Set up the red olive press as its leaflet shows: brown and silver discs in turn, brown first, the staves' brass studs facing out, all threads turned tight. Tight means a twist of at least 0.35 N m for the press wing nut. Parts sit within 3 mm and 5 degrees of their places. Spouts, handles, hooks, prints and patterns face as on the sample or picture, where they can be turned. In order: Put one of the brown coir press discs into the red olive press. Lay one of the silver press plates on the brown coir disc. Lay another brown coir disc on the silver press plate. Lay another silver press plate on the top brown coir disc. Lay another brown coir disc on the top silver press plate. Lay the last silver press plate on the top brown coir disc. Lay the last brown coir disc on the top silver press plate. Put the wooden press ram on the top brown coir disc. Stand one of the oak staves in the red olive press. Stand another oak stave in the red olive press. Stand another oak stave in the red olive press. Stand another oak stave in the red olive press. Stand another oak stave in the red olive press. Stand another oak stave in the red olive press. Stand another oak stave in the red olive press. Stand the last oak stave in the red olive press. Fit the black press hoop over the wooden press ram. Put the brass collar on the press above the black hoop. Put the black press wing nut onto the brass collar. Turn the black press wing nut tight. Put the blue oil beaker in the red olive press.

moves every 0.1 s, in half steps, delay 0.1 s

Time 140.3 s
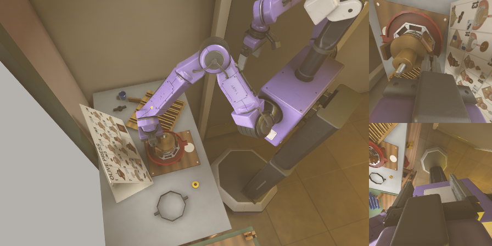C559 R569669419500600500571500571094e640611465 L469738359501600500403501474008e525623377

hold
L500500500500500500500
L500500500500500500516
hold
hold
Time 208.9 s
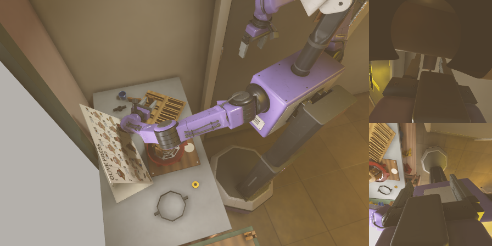C559 R575669434500600500584500554094e653611465 L459757434536530588407502538048e489687344

hold
hold
hold
hold
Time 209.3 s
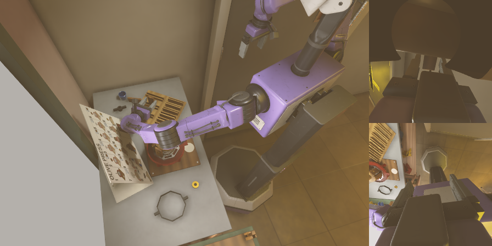C559 R575669434500600500584500554094e653611465 L459757434536530588407502538048e489687344

hold
L497482492
L494466483498502501500
L487448475497506507500
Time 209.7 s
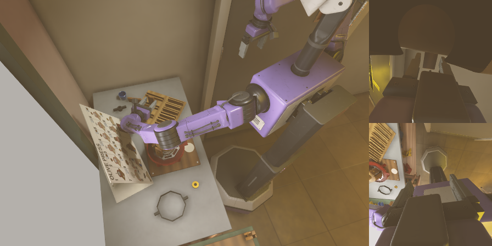C559 R575669434500600500584500554094e653611465 L459755434536530588407502538048e489687343

L484444475491512513500
L482450483488518522500
L482464495485524528500
L484478505484528534500
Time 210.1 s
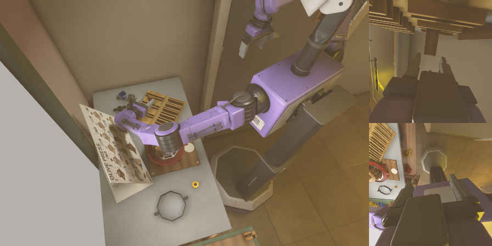C559 R575669434500600500584500554094e653611465 L456747430540537584410496544048e490683339

L483486511482530535500
L484488512482532535500
L484490512482532535500e490502532
L484492512480530536500
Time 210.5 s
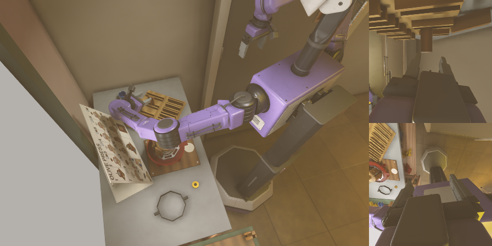C559 R575669434500600500584500554094e653611465 L454744431544554572422484560048e489682342

L484494512480530536478
L482494513480530536500
L484496515482530535500
L482498513482530535500
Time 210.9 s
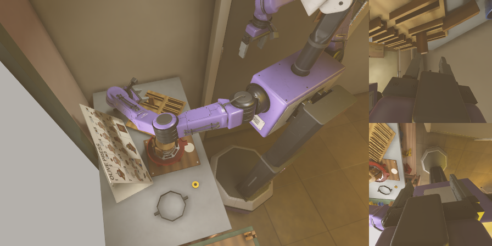C559 R575669434500600500584500554094e653611465 L451743433543570557438477575048e487681347

L482500513482530535500
L481502512482530535500
L481504512480530536500
L480506513480530536500
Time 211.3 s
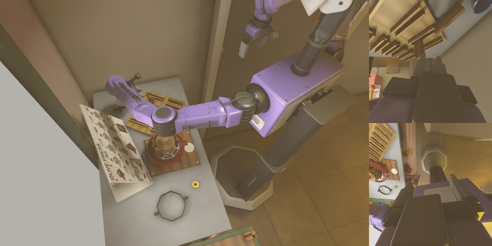C559 R575669434500600500584500554094e653611465 L448743436536583542457475587026e486680353

L480506513480530536500
L480508513482530535500
L478508514483530537500
L478510514483530537500e498500527
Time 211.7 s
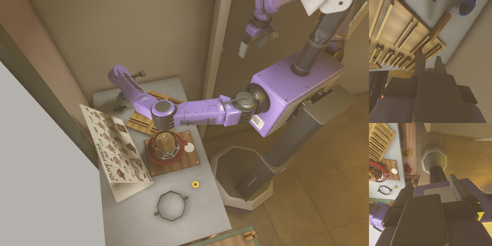C559 R575669434500600500584500554094e653611465 L444744438524593527479478595026e485679359

L477512512483530537500e497502528
L478514514482530535500e500504526
L476516515482530535500
L477520517482530535500
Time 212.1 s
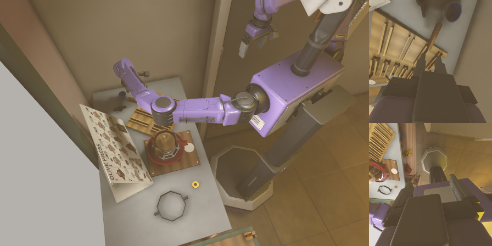C559 R575669434500600500584500554094e653611465 L440747440505599513502487599026e484679365

L476524515482530535500
L476534515482530535500
L478542514484528534500
L483552511487520525500
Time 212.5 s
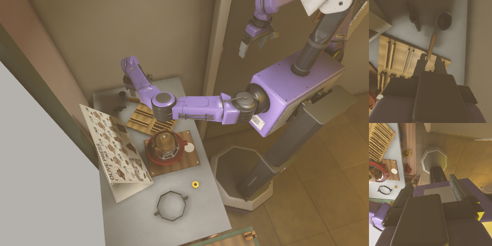C559 R575669434500600500584500554094e653611465 L436751443488599504519498598026e484679369

L490552506492512517500
L497540502
hold
hold
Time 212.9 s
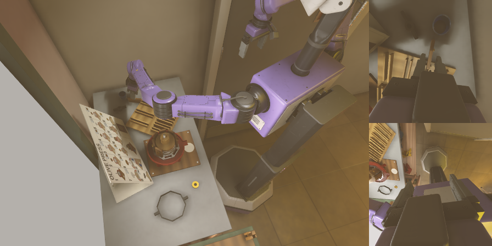C559 R575669435500600500584500554094e653611465 L434759444479598500526505596026e485681373

hold
hold
hold
L502512499
L503526498
